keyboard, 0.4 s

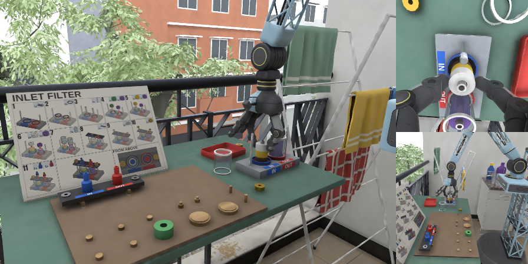R 218 290 922, 1 100 0, -61 0 79, 38, tips 0 -31 176, 30 120 161, 0 29 179, -30 125 157. Base. Camera 386, 0 27 96, 100 -2 0

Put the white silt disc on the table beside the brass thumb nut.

> r7 x17 thumb 0 11 -3 index 0 -13 11 middle 0 -17 -7 ring 0 -11 8
